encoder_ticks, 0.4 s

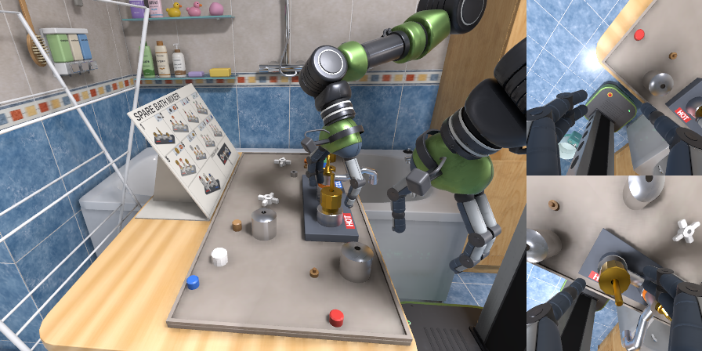R joints -31 24 54 35 -84 78, 489 88 109, 5 -7 -100, 61 -79 9, 80, tips 0 -49 145, 12 48 147, -12 48 147. L joints 27 -14 105 40 -83 99, 380 295 143, 0 0 -100, 61 -79 0, 74, tips 0 46 145, 12 -45 146, -12 -45 147. Torso joints 832. Base. Camera 567 650 406, 11 -90 -43, -99 -11 -3
1691,2320,2663,2446,1094,2932,80,0,-49,145,12,48,147,-12,48,147,2355,1884,3242,2499,1099,3170,74,0,46,145,12,-45,146,-12,-45,147,832,0,0,2048

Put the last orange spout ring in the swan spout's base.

1691,2296,2773,2443,1022,2981,80,0,-50,145,12,49,147,-12,48,147,2355,1884,3242,2499,1099,3170,74,0,46,145,12,-45,146,-12,-46,146,832,0,0,2048
